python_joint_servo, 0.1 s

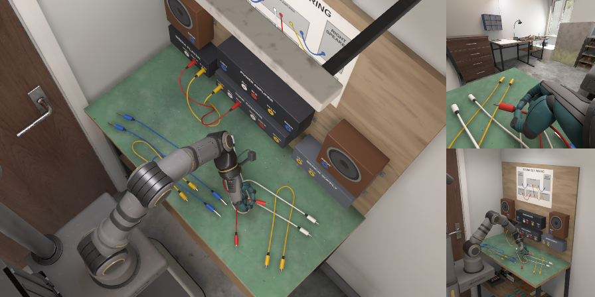R joints 5 36 10 99 126 -77 20, 471 -142 66, 40 -55 -74, -86 -50 -10, 0, tips 14 30 91, 16 43 92, 6 38 53. Torso joints 538. Base. Camera 91 -425 1593, 26 28 -92, 74 -68 0
arm.servo_j([0.091, 0.635, 0.175, 1.727, 2.198, -1.336, 0.341])
arm.gripper.move(0.000)
arm.move_thumb(0.014, 0.030, 0.091)
arm.move_index(0.016, 0.043, 0.092)
arm.move_middle(0.006, 0.038, 0.053)
torso.move(0.538)
base.move(0.000, 0.000, 0.000)

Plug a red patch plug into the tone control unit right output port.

arm.servo_j([0.078, 0.556, 0.198, 1.823, 2.105, -1.236, 0.279])
arm.move_thumb(0.015, 0.039, 0.086)
arm.move_index(0.018, 0.034, 0.087)
arm.move_middle(0.006, 0.038, 0.052)
